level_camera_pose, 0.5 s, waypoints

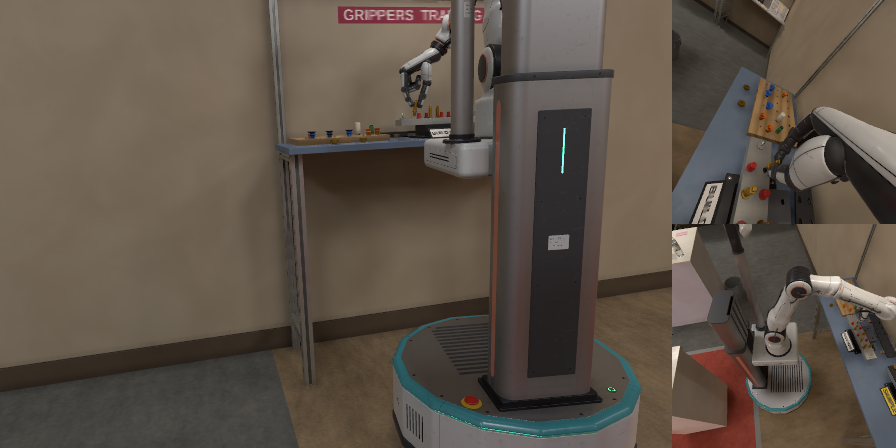R 288 -44 1813, -4 100 0, -99 -4 10, 0, tips 30 51 178, 30 78 176, 8 57 91, -14 53 83, -30 53 78. Base. Camera 934, -1 21 98, 100 5 0
R572489703496600500401496510000t500500500i500500500m500500500r500500500l500500500 B500500500

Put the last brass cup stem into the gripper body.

R571492703504600499401504510000t502516495i499486494r499499501l501500500
